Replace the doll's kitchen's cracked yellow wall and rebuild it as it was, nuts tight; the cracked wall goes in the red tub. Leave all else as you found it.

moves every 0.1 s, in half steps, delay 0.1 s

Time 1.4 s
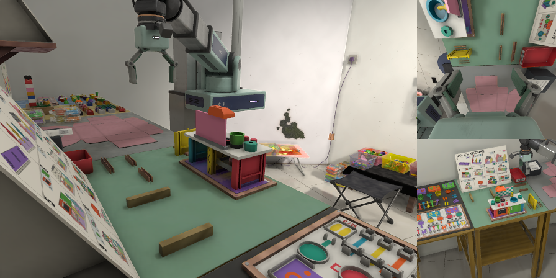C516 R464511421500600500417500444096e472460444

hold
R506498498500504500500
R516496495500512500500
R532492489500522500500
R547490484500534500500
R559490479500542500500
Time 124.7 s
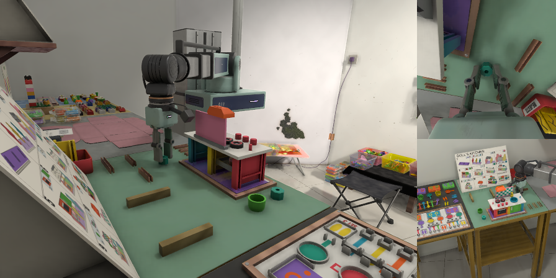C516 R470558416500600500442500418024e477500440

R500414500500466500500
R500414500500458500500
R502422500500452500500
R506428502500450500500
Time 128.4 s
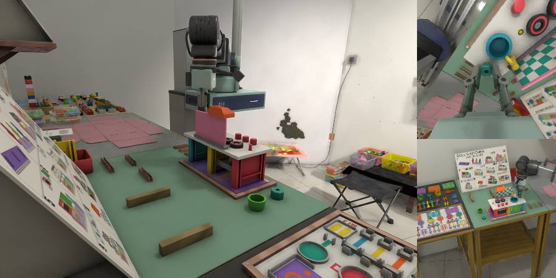C516 R497535423500600500471500404024e500481447

R500502500500636500500
R500502500500636500500
R500502500500634500500
R500502502500634500500
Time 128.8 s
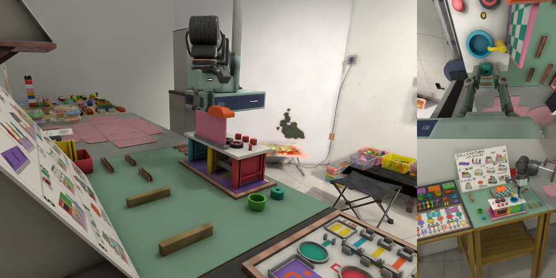C516 R497535423500600500412500453024e500481447

R500502502500634500500
R500502502500634500500
R500502500500636498500
R500502500500636500500
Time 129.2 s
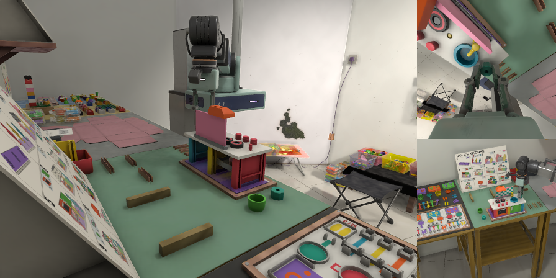C516 R497535423500600500404500528024e500481447

R500502500500636500500
R500502500500634500500
R500502500500634500500
R500502500500634500500
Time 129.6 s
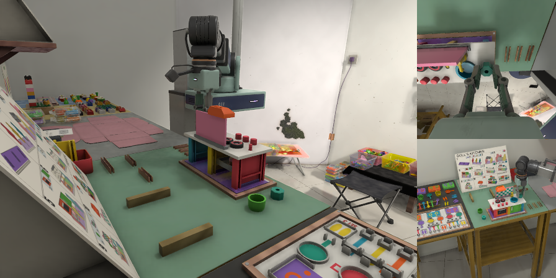C516 R497535423500600500443500582024e500481447

R502502500500634500500
R502502500500636500500
R502502500500636500500
R500502500500636500500
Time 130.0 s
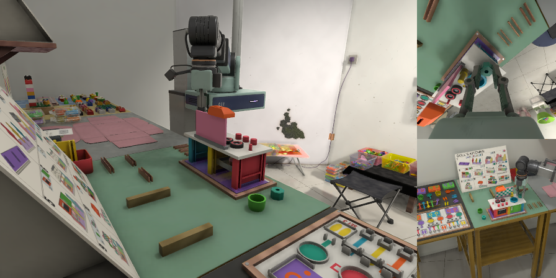C516 R497535423500600500527500596024e500482447

R500502500500634500500
R500502500500634500500
R500502500500630500500
R500502500500604500500
